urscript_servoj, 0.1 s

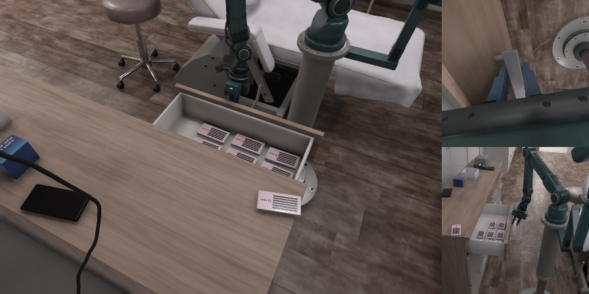R joints 54 58 134 -15 -22 32, 248 -224 50, 30 0 -96, -96 0 -30, 23. Camera 997 99 851, -56 -28 -78, -44 90 0
servoj([0.9412, 1.0144, 2.3412, -0.2621, -0.3798, 0.5519])
rq_move(202)

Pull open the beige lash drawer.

servoj([0.9433, 1.0201, 2.3412, -0.2447, -0.3766, 0.5552])
rq_move(167)
